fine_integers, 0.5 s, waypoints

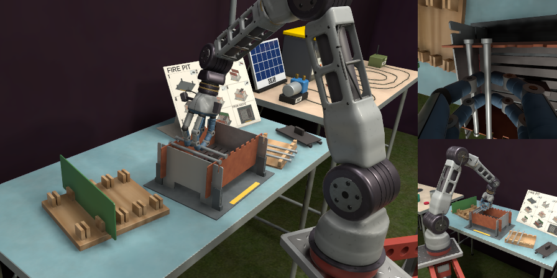R 528 -436 146, 29 18 -94, -81 -47 -34, 4, tips 18 -9 146, 18 11 146, -18 11 147, -18 -9 147. Base. Camera 972 585 681, -39 -82 -42, -91 41 6
52827,-43629,14552,-24553,14101,-2353,394,1824,-905,14600,1842,1089,14597,-1842,1076,14657,-1842,-901,14653,0,0,0

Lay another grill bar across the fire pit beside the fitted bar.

52796,-43649,13879,-24546,14112,-2346,0,1824,-516,14403,1842,382,14295,-1842,270,14356,-1842,-207,14356,14,-5,-3
